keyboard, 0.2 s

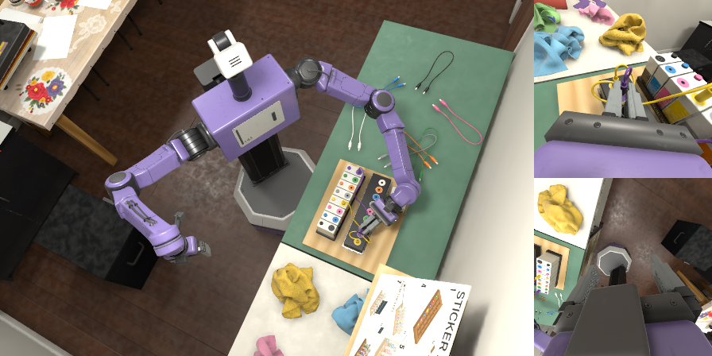R -453 1281 264, 0 100 0, -98 0 -17, 94. L 99 1579 399, -75 40 -53, -57 2 82, 12. Base. Camera 2490, -15 92 36, 99 17 0

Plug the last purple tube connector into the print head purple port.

L> f5 x12
